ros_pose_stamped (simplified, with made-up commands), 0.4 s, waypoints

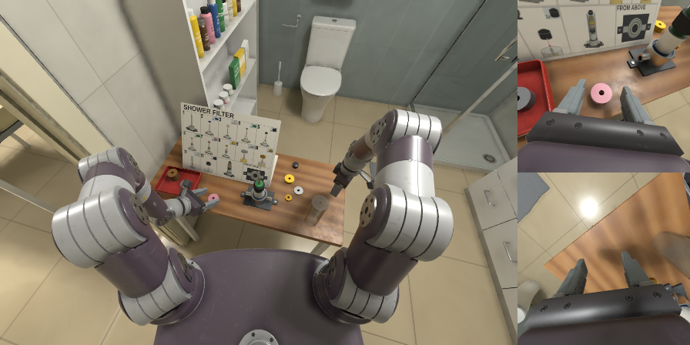R 432 -320 91, 0 0 -100, -77 64 0, 64. L 409 198 52, 59 -52 -62, -67 -74 0, 64. Base. Head 0 56. Camera 13 0 818, 56 0 -83, 0 -100 0
right_pose: {position: {x: 0.4318, y: -0.3197, z: 0.0910}, orientation: {x: -0.422, y: 0.906, z: -0.001, w: 0.001}}
right_gripper: {position: 0.0637}
left_pose: {position: {x: 0.4093, y: 0.1985, z: 0.0522}, orientation: {x: 0.839, y: -0.324, z: 0.409, w: 0.155}}
left_gripper: {position: 0.0638}
base: {forward: 0.0000, left: 0.0000, turn_left: 0.000}
head: {pan: -0.002, tilt: 0.978}

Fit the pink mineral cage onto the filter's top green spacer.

right_pose: {position: {x: 0.4322, y: -0.3207, z: 0.0904}, orientation: {x: -0.422, y: 0.906, z: -0.001, w: 0.001}}
left_pose: {position: {x: 0.4193, y: 0.1905, z: 0.0242}, orientation: {x: 0.839, y: -0.323, z: 0.409, w: 0.154}}
head: {pan: -0.001, tilt: 0.976}
